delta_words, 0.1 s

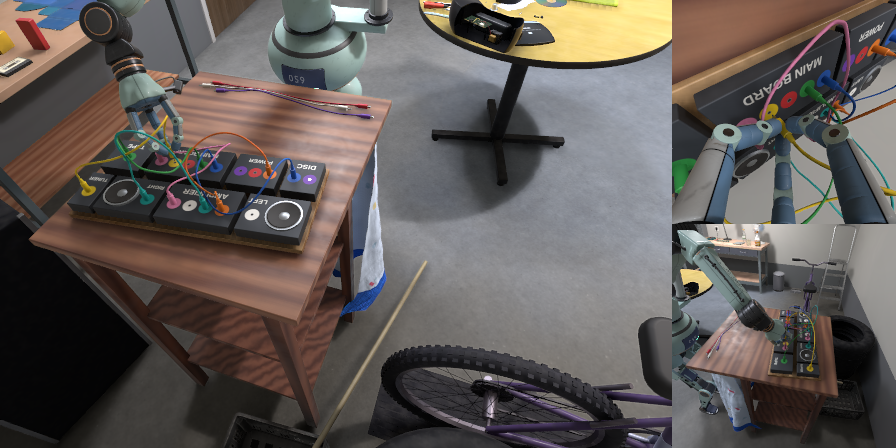R -378 529 655, 35 76 -55, 40 -65 -65, 8, tips 0 -12 144, 11 4 146, -11 5 145. Base. Camera 1478, -4 77 63, 100 5 0

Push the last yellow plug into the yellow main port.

R left 1 down 6 near 1 tipnear 1 close 8t500502499i491497496m509496496 B500500500
